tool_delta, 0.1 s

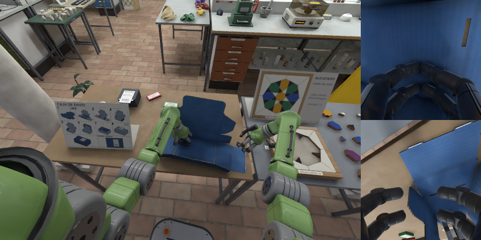R 319 723 419, -47 87 12, -51 -16 -85, 44, tips 18 -30 131, 18 30 131, -18 30 131, -18 -30 131. L 31 782 456, 32 95 -1, -92 31 25, 0, tips 19 7 145, 18 -9 147, -18 -9 147, -18 10 146. Base. Camera 801, 0 78 62, 100 0 0

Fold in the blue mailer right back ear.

R496468523499497501500i500500500m500500500r500500500 L505504513500500500527t499528508i500500500m500500500r500500501 B500500500
